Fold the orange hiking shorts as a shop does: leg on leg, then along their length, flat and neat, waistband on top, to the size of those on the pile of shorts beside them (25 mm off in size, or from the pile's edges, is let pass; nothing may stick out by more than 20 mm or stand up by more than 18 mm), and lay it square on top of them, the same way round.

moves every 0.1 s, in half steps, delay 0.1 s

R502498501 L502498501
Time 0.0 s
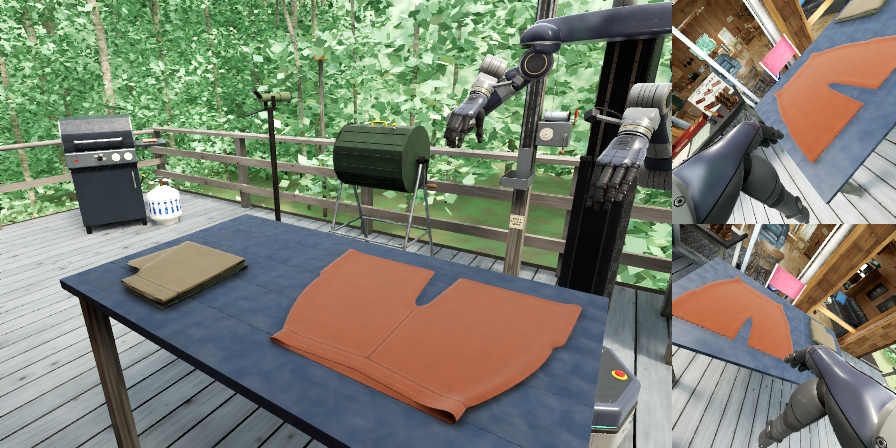C519 R602545559500600500422500438096t515488623i521606624m504606625r487607622l472604602e620537641 L651564468500600500578500563096t515512623i521394624m504394625r487393622l472396602e721562517

B502499502
L503500499 B506495506
B513490511
R498502499 B520485517
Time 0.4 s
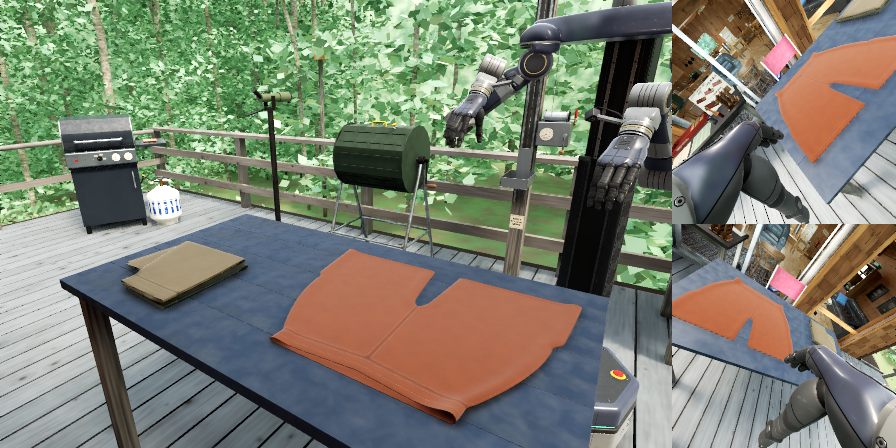C519 R601544558500600500423500437096t515488623i521606624m504606625r487607622l472604602e619537640 L651564467500600500577500564096t515512623i521394624m504394625r487393622l472396602e720562517

B526480523
B532475528
B537472532
B542469536
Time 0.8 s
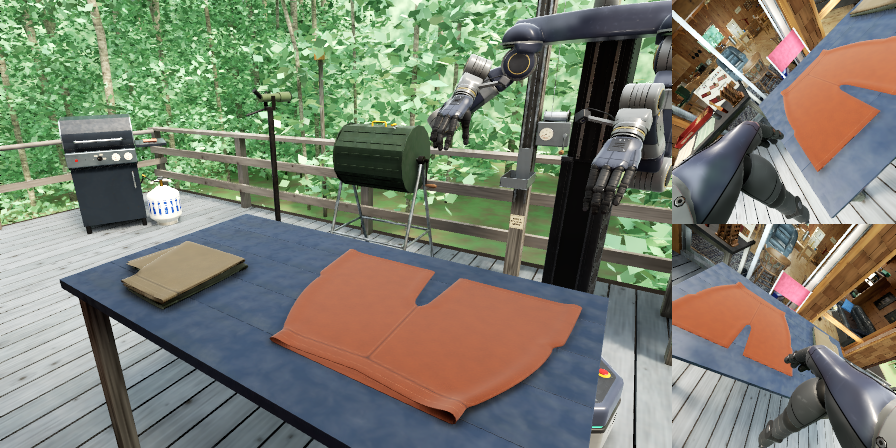C519 R587545548500600500428500431096t515488623i521606624m504606625r487607622l472604602e601537633 L643564462500600500572500569096t515512623i521394624m504394625r487393622l472396602e710562517

B546467539
B549464542
B552462545
B554461547
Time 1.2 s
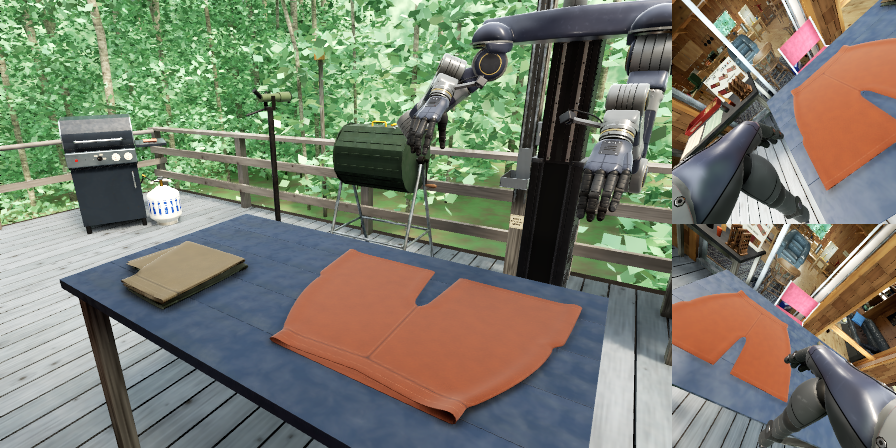C519 R567545531500600500437500422096t515488623i521606624m504606625r487607622l472604602e571537616 L633564451500600500563500578096t515512623i521394624m504394625r487393622l472396602e693562515

B556460548
B556460548
B555460548
B554461547
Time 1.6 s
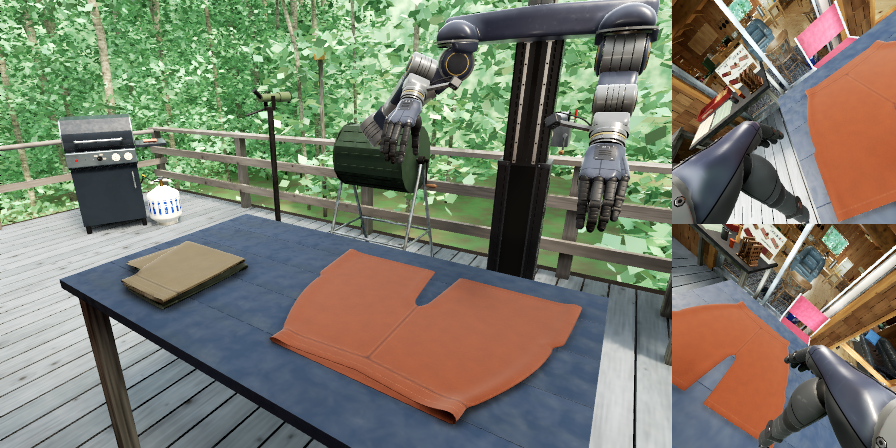C519 R545545506500600500449501414096t515488623i521606624m504606625r487607622l472604602e537537592 L623564438500600500551500586096t515512623i521394624m504394625r487393622l472396602e673562509

B552462545
B549464542
B546467539
B542470536
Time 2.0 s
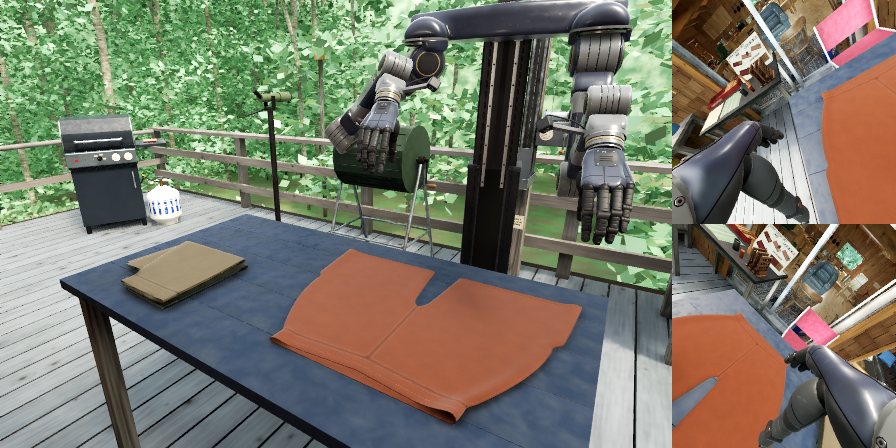C519 R529545481500600501461501408096t515488623i521606624m504606625r487607622l472604602e509537564 L615564424500600500538500592096t515512623i521394624m504394625r487393622l472396602e655562501

B536473532
B531477527
B525481522
B519485517
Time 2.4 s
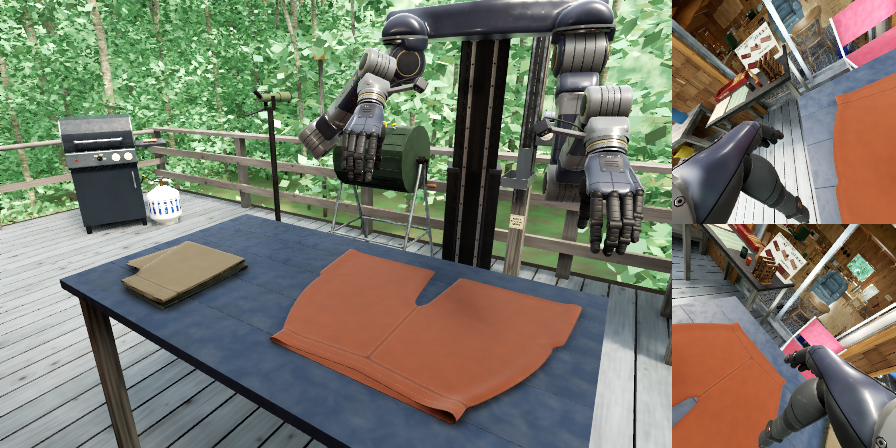C519 R520545462500600501470501405096t515488623i521606624m504606625r487607622l472604602e491537542 L611564413500600500529500596096t515512623i521394624m504394625r487393622l472396602e643562494

B513490512
B506495506
hold
hold
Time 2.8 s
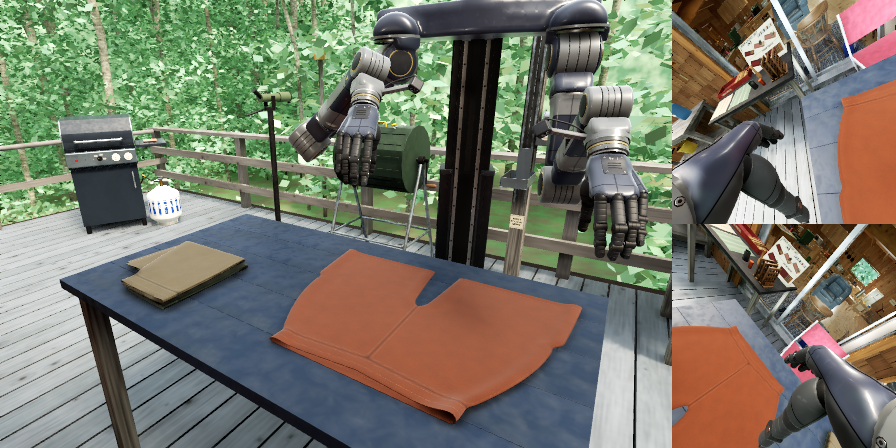C519 R518545456500600501473501404096t515488623i521606624m504606625r487607622l472604602e485537533 L610564410500600500527500596096t515512623i521394624m504394625r487393622l472396602e639562491

hold
hold
hold
R500502500 L500502500
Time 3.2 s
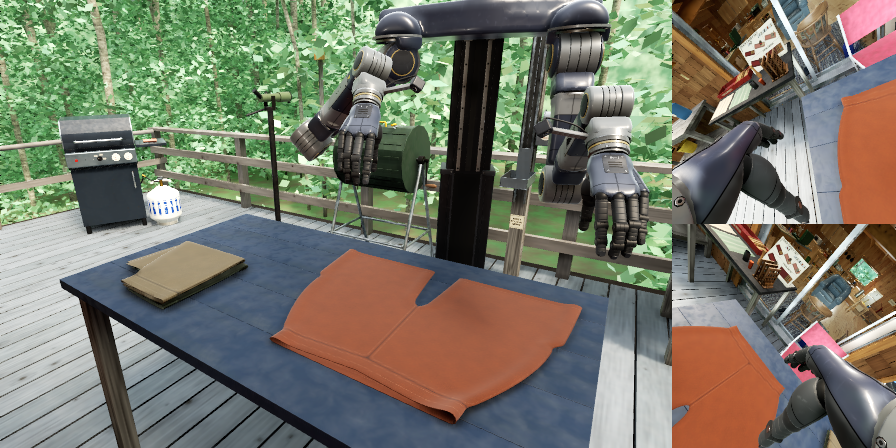C519 R518545457500600500473500404096t515488623i521606624m504606625r487607622l472604602e485537533 L611564411500600500527500596096t515512623i521394624m504394625r487393622l472396602e639562491

R501508503e500510500 L502508501e500510500
R502522504e498524499 L502522504e499526497
R503538502e500538500 L502538504e500538500
R503548502e505546503 L503548502e501542506
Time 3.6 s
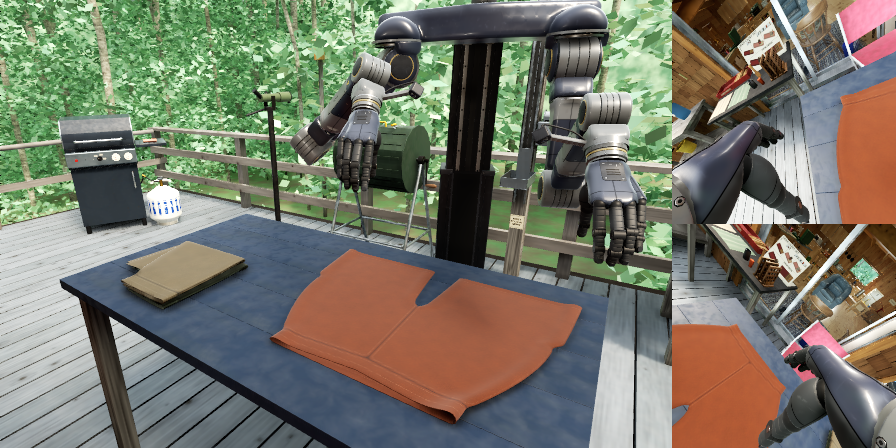C519 R518549457500600500473500404096t515488623i521606624m504606625r487607622l472604602e485540534 L611568411500600500527500596096t515512623i521394624m504394625r487393622l472396602e639565492

R502550501e506548506 L502550501e501542506
R502542501e502542501 L502542501e500540500
R501536503e499538497 L502536501e499538497
R501536503e499538497 L502536501e499538497
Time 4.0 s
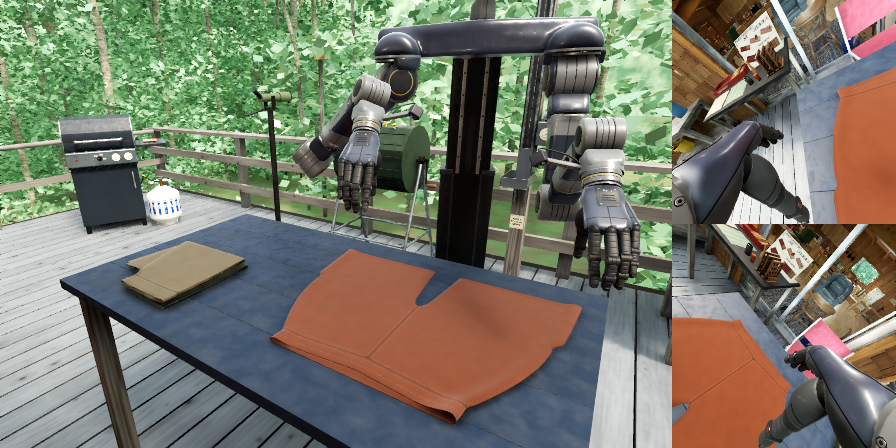C519 R518559457500600500473500404096t515488623i521606624m504606625r487607622l472604602e486550535 L611579411500600500527500596096t515512623i521394624m504394625r487393622l472396602e639574493

R502536501e499538497 L501538503e499540497
R503532502e496534492 L502532501e499538494
R503520502e492524490 L502518501e498530489
Le498514492
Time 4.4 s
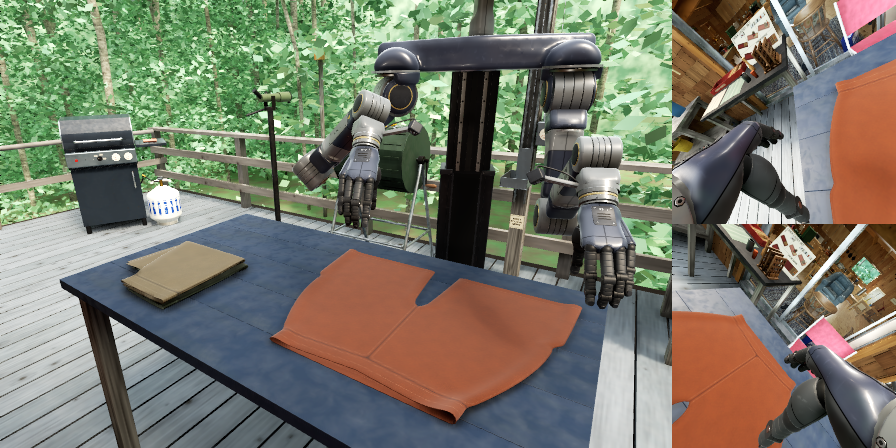C519 R518567457500600501473501404096t515488623i521606624m504606625r487607622l472604602e486559534 L611587411500600500527500596096t515512623i521394624m504394625r487393622l472396602e639583492

hold
R501498503
hold
hold
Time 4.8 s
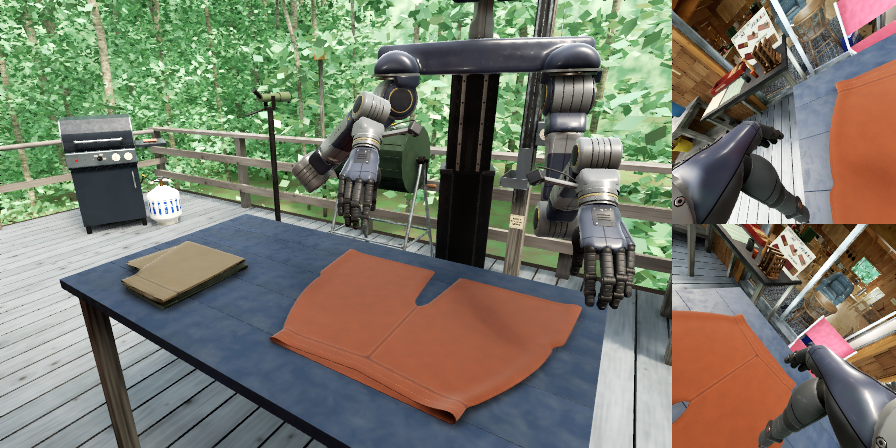C519 R518567457500600500473500404096t515488623i521606624m504606625r487607622l472604602e485560533 L611587411500600500527500596096t515512623i521394624m504394625r487393622l472396602e639585491

R504504493500496500500m500499500r500499500 L504504505500506500500i500501500m500501500r500501500
R507508486499494502500t500501500m500499500l500499501 L506506509500510500500t500499500m500501500r500502500l500501501
R509512482499492502500t500506502i500497501m500499500r500499500 L508506510499514502500t500494502i500503501m500502500
R511512481499490502500t500502501m500498500r500498500l500498501 L508506513499516502500t500498501i500501501m500502500r500502500l500502501
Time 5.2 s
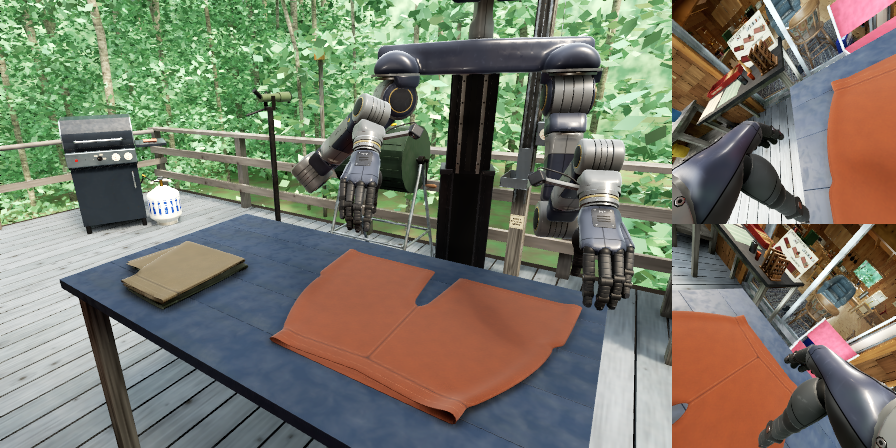C519 R519569455499600500476500403096t515489623i521606624m504606625r487606622l472604603e485560533 L611588412500600500532500595096t515511623i521396624m504395625r487395622l472396603e639585492

R511512476499488502500i500498501m500498500 L508508513500518500500
R511514473499486502500t500501500i500498500m500497500r500497500 L509510516500520500500t500499500i500502500m500503500r500502500l500501501
R512518472499486502500t500506501i500497500m500499500 L509510516500522500500t500499500m500502500
R513518470499486502500t500503501i500499500m500497500r500497500 L510510517500524500500t500497501i500501500m500503500r500503500
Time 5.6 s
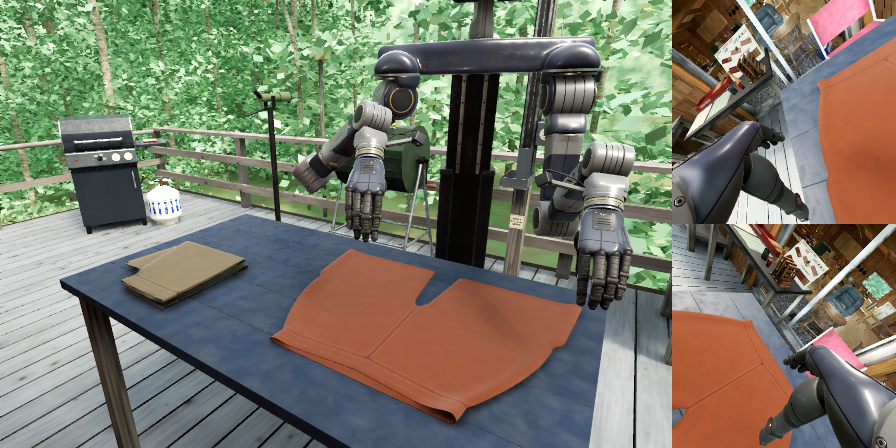C519 R521572449498600500486500401095t515491624i521600626m504603625r488603622l472602603e486560530 L613590415500600500545500589095t515509624i521400626m504397625r488397622l472398603e641586495

R515518467499484502500t500505501m500498500l500498501 L512512518500526500500t500493502l500502501
R515520464499484502500t500513502i500499500m500496500r500497500l500497502 L511512519499526502500t500497500i500496499m500503500r500503500l500502501
R516522462499482502500t500500499i500503498l500499501 L511512519501528503500i500497498
R517522461499480502500t500498499i500504498m500496500r500497500 L513514521502528501500t500500499m500504500r500504500l500501501
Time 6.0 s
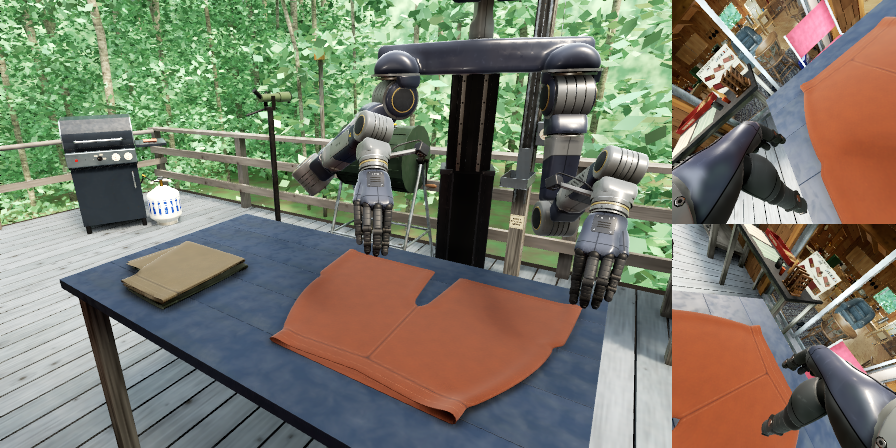C519 R524577441497600499498499400080t515502626i521594627m504600625r488600622l472600605e486560526 L615592418499600500562501578087t515503625i521402627m504400625r488400622l472402606e642586498

R518524459498480503500l500497501e498492477 L514514522500530500500i500502499r500503500
R516524458496480502500t500501499m500496500r500496500 L514514522499532502500t500495501i500501500m500502500r500504500l500502501
R516524458497480501500 L513514523499532502500t500482501i500508501m500505500
R517524456499480502500t500503499i500502498m500496500r500496500l500498501 L515516524500532500500t500496500i500505500r500504500l500502501
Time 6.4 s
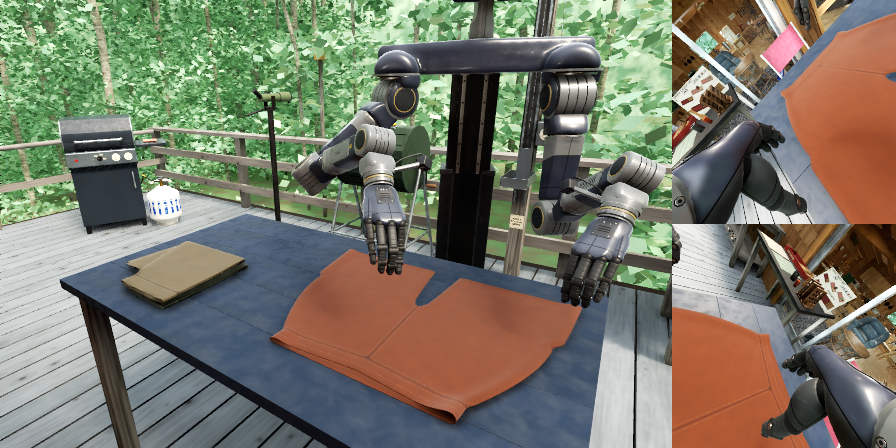C519 R528582431496600498514499401082t515499625i521595627m504596625r488596622l472597606e486559521 L618596423498600500579502561083t515501625i521403625m504403625r488404622l472403606e643586500

R518526455498480503500t500508501i500503499m500497500l500497502 L515516524500534500500l500502501
R520526453498478503500t500504500i500505498m500497500r500497500l501496502 L513516523502534501500t500499500i500502500m500503500r500504500l500504501
R518526455499478502500t500502500i500496499m500497500r500497500 L513516523502536501500t501484500i500508501m500506500l500503501
R517526453498478503500t500503500i500499500m500499500 L515516524500536500500t500498499i500504500m500504500r500504500l500503501
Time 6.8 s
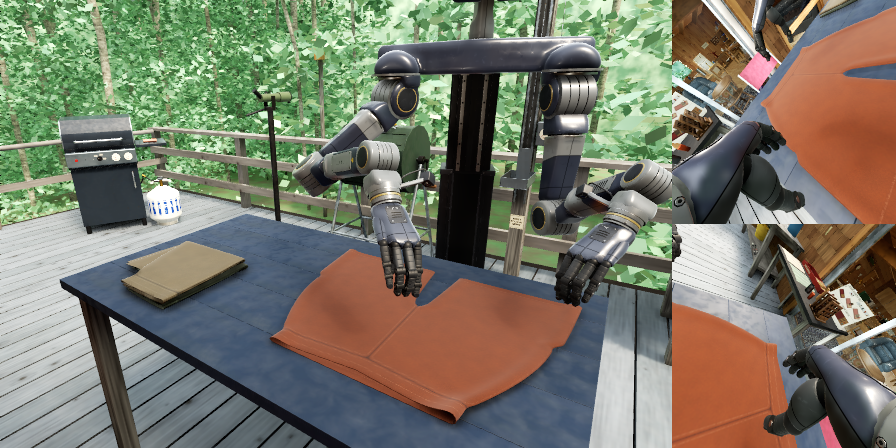C519 R532588420494600497530499405076t515505625i521599626m504592625r488593622l472594607e488557513 L620599428498600500592502539071t515495625i521409626m504409625r488408621l472407608e643586500

R517526453496478502500t501517500i500492502m500495500r500498500l500498501 L514516526500534500500t500502499i500501500m500501500
R518526455497478501500t500503500i500496500m500495500r500495500l500496501 L515516524500534500500t500495499i500506499m500505500r500504500l500503501
R517526456499480502500i500492499r500496500l500496501 L513516523500534500500t500501500i500498500m499500500l500503501
R517526456498480503500t499495499m500496500r500495500l500495501e515484457 L513514523499534502500t500493500i500502500m500502500r500504500l500504501
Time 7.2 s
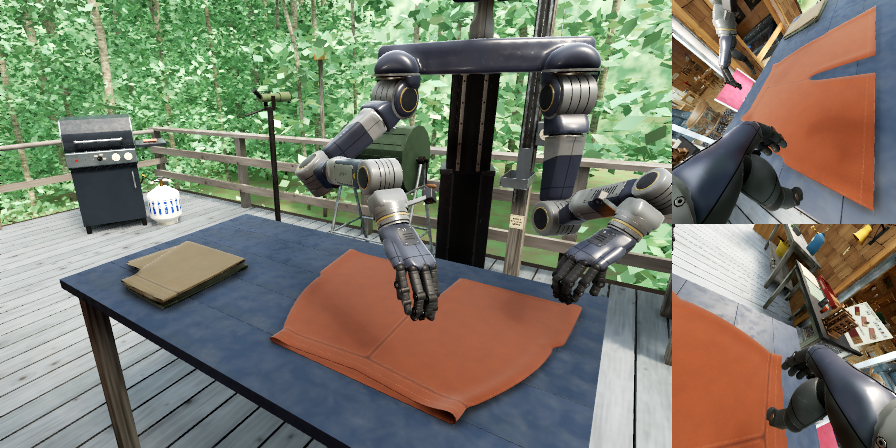C519 R536595410494600495546498411061t515513625i520591627m504587625r488588622l473590609e491555505 L623603433498600500599502513058t516488625i521415626m504414625r488412621l472410609e644586500

R517524456496480502500t500501500i500502500m500499500r500498500l500498500 L513514523501532503500t499503500m500502500
R516524458496480502500t501513499i500500501m500496499r500497500l500498500 L513514521500530500500t500501500m500504500r500504500l500504500e512498493
R516522462499482502500t500502500i501496500m500497500r500497500l500498500 L511512519500528500500t500502500i500503500l500502500e529498496
R513518466499484502500t499500500i500491499m500497500r500497500l500497500 L511510519500526500500t500497500i500500499m500499500r500503500l500503500e543498497
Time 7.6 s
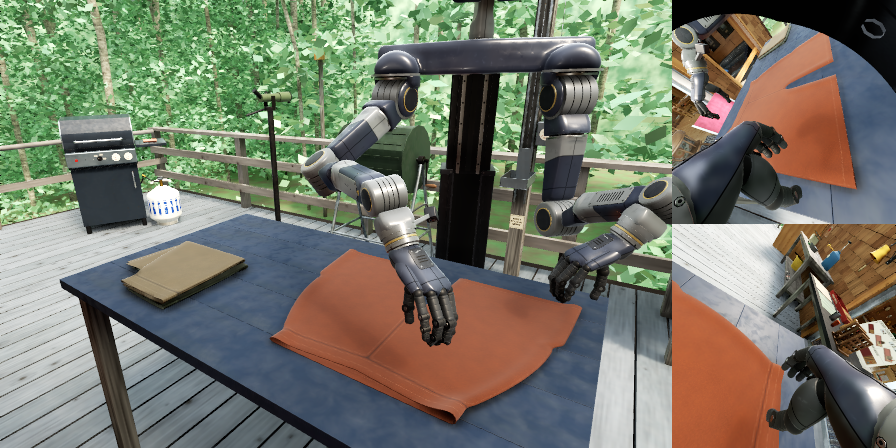C519 R539600400492599493559499419056t515515624i521589626m504584625r488585622l473586609e495552496 L626606438497600501599503488058t515489625i521415626m504416625r488416621l472415610e645586499

R512518467499484502500t499497500i500493499m500498500r500497500l500497500 L511512519500526500500t501486499i500505500m500502500e547496498
R512520467499484502500t500508500i500502500m500498500 L511512519500526500500t500497500i500501500r500503500l500503500e547494498
R513520466498484503500t501517498i500499501m500496500r500498500l500499500 L511512519500526500500t500490499i500507500m500506500e545492497
R512518467498484503500t501503500i500497500m500499500r500497500l500497500 L509512518502524501500t499504500i500501500m500501500r500501500l500499500e541492496
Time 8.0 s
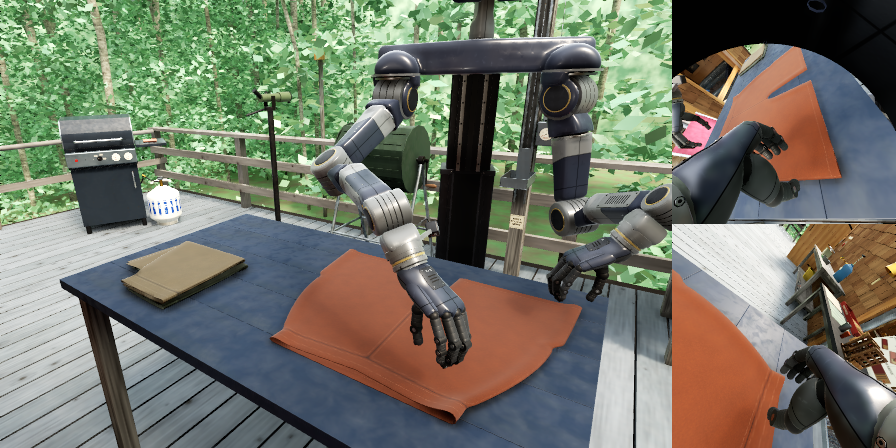C519 R542605392492599492569499428050t515517624i521584626m504581625r488581622l473583609e502550488 L628609442497600501595503468048t516481624i521418626m504418625r488419621l472418610e655586499

R512516472499484502500t501506499i500489499m500497500 L508512517502522501500t500501500r500502500l500501500e535492495
R511516473497486501500t500492501i500496499r500497500 L508510517500522500500t500504500i500502500m500503500r500502500l500503500e529492496
R510514475497488501500i500498500l500499500 L507508514500520500500e528492495
R507512478499490502500t499495500i500500501m500498500r500498500l500498500 L505506513500518500500i500501500m500501500l500499500e526492493
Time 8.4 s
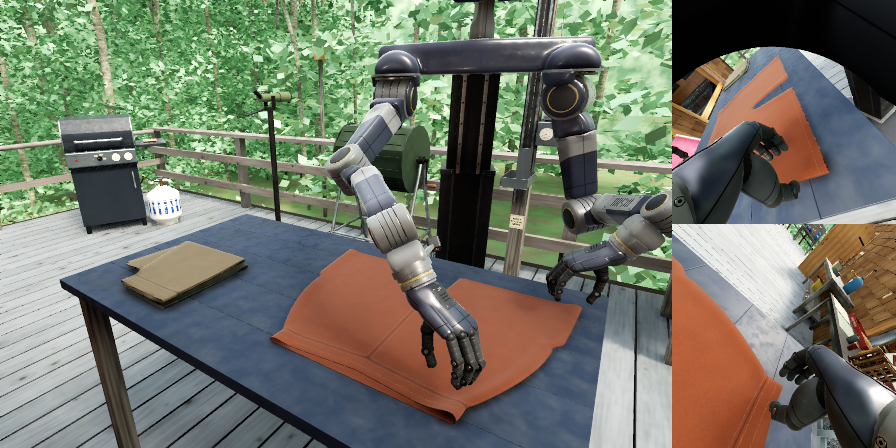C519 R545609384492599490577499436041t516521624i521576625m504577625r488578622l473580609e510548480 L630612445497600502588503452046t515482624i521421626m504421625r488421622l472420610e662584499

R508510481499490502500t500498500i500499500 L507506512500516500500t500498500i500501500m500500499r500502500l500501500e522492496
R508510484499492502500l500499500 L507506512499514502500t500493500i500503500m500501500e518494495
R506506492499494502500 L503504509500508500500t500498500i500502500e512496496
R501500498 Lt500502500
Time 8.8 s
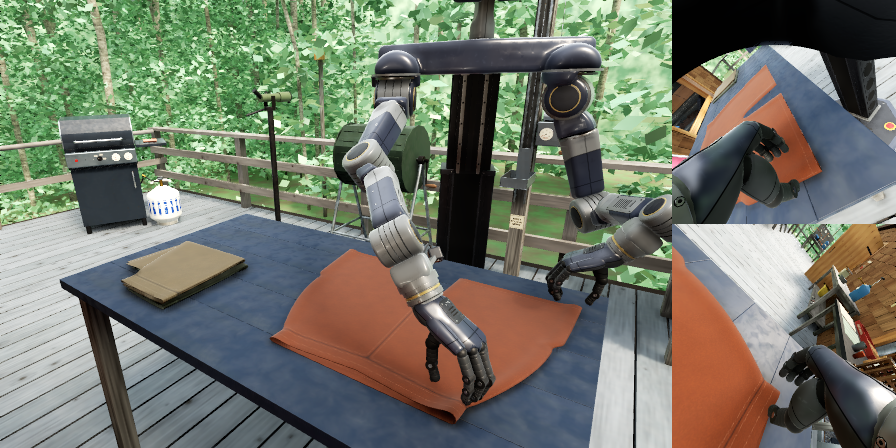C519 R547612380492599489581500441043t515517624i521576625m504576625r488577622l473579609e520544474 L632613447497600502582503443041t515479624i521424626m504423625r488423622l472421610e667583499

hold
hold
hold
hold
hold
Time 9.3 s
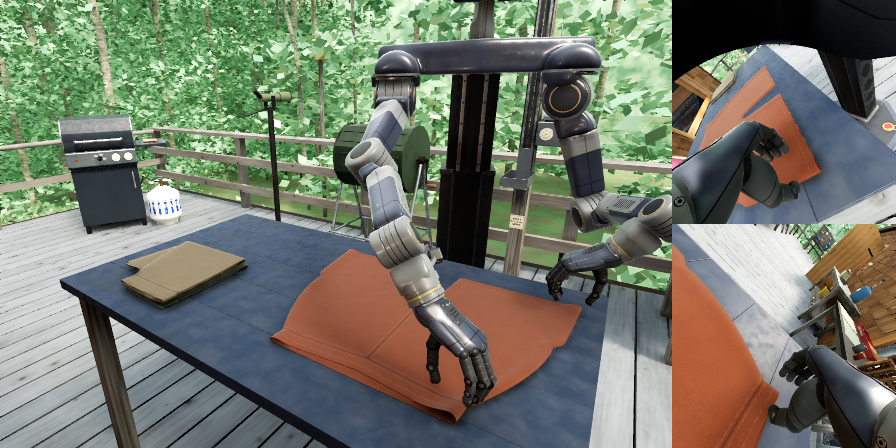C519 R547612379492599489581500442044t515517624i521576625m504576625r488577622l473579609e522544473 L631613447498600502582503442043t515483624i521424626m504424625r488423622l472421609e667582499

R500496507 L501498503
R501496510
L498498503
L498498503
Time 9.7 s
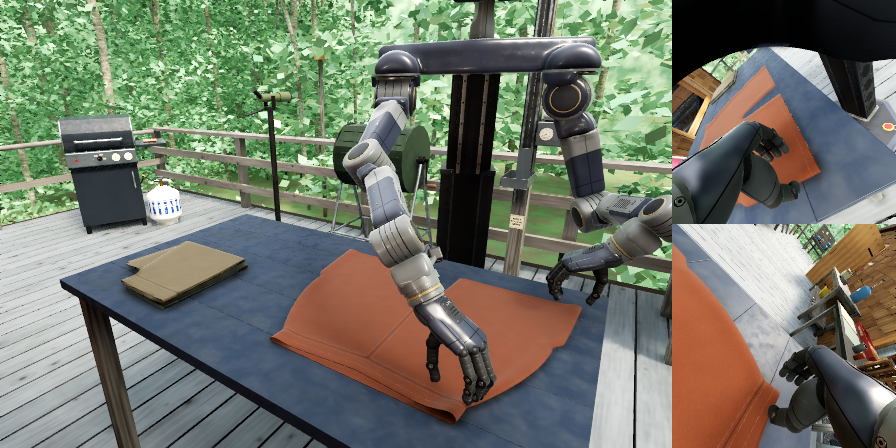C519 R547612380492599489581500442044t515517624i521576625m504576625r488577622l473579609e520544474 L631613447497600502582503443043t515483624i521424626m504424625r488423622l472421609e667582499

hold
R501498503
R499500502 L501502503
R499504502501500498500m500501500 L501506503e511496498
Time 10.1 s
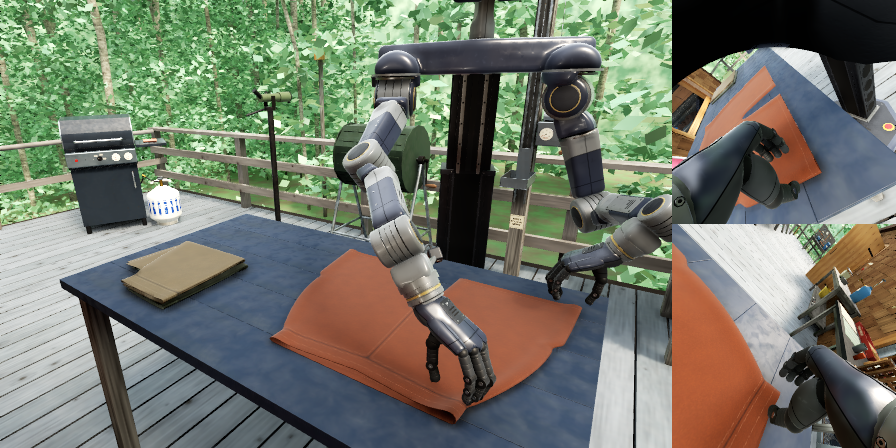C519 R547612380492599489581500442044t515517624i521576625m504576625r488577622l473579609e520544474 L631613447498600502582503442043t515483624i521424626m504424625r488423622l472421609e667582499

R501508503t500501500m500500501 L499508502t500499500m500501500e517494497
R499510504 L502508501e512496496
R499510504498500499500t500502500i500499500r500499500l500499500 L501508503499502502500t500498500i500502500r500501500l500501500e508496498
R499510502t500501500 L499508502t500494499i500504499m500501499e508496498
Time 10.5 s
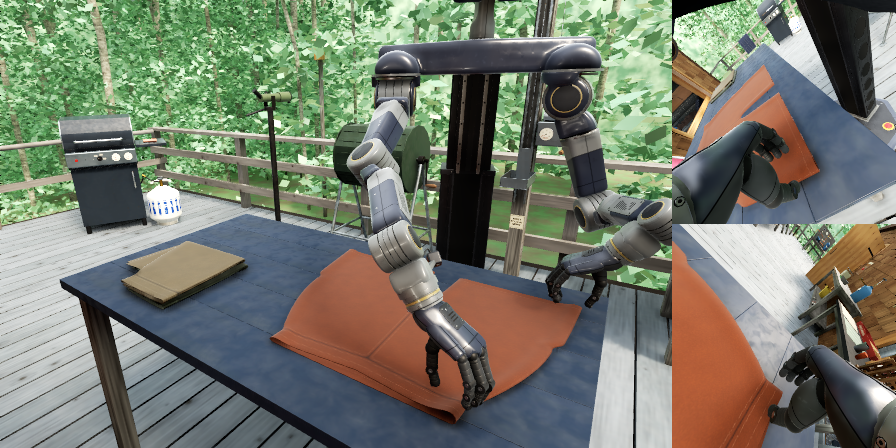C519 R547614380492599489581500442043t515518624i521576625m504576626r488577622l473579609e523544473 L631615447497600502582503442042t515482624i521424626m504424625r488423622l472421609e669582499

R499508502499500497500 L499510502500500500500t500499500i500501500m500501500e507496497
R498508503m500499499 L499510502i501500500r500501500l501501500e507498497
R499508504 L499508502e507498497
R499508504 L501508503e507498497
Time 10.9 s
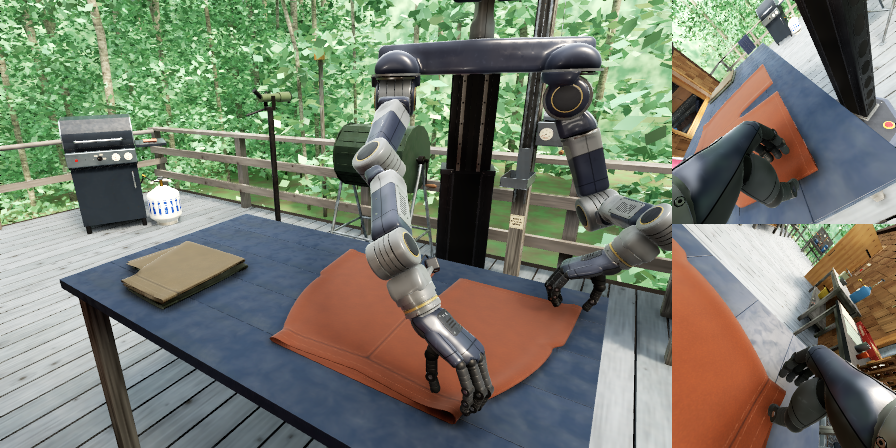C519 R546617380494599489581498442041t515519624i521575625m504575625r488576622l472578609e526544472 L631617447497600502581504442039t515480624i521426625m504425625r488425622l472422609e671581499

R499506504i500501500 L501508503l500501500e508496498
R499504504i500500501 L499510502m500501500e509496497
L499510502e509496497
Ri500499500 L501506503e507496497
